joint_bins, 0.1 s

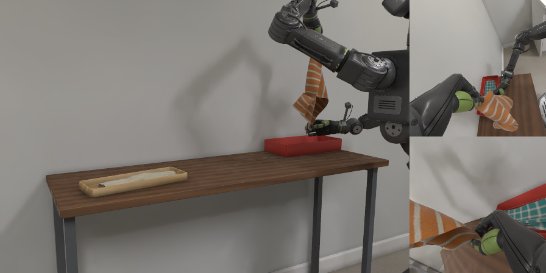R joints 58 37 -91 94 45 16 105, 469 56 146, -23 97 -5, 97 23 0, 8, tips 16 35 125, 21 56 125, 4 59 125, -13 59 122, -27 62 110. L joints 129 41 -86 94 121 -79 5, 415 95 485, -1 0 -100, -54 84 0, 0, tips 11 -46 124, 20 -47 125, 2 -51 127, -12 -47 122, -27 -49 109. Torso joints 404. Base. Camera -851 1285 376, 88 -45 -16, -46 -89 0

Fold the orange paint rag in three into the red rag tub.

128 128 128 128 128 128 128 0 127 129 128 128 127 128 128 127 128 128 127 128 128 126 128 128 128 128 128 128 128 128 0 128 128 128 128 128 128 128 128 128 128 128 128 128 128 128 128 128 128 128
